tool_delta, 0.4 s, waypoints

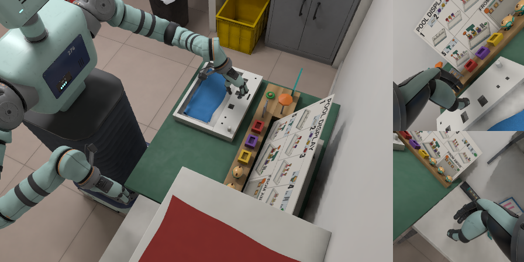R -290 907 316, 0 100 0, 90 0 -44, 24, tips 12 21 104, 18 58 105, 4 58 105. L 80 951 713, 0 100 0, -90 0 44, 24, tips 13 -21 104, 18 -58 105, 3 -58 106. Base. Camera 1056, -6 86 51, 100 6 0

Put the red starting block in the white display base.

R500499499499501499501t501499500i500500500m500500501 L500501499501500500501t500501501i500499500m500500500 B565454502
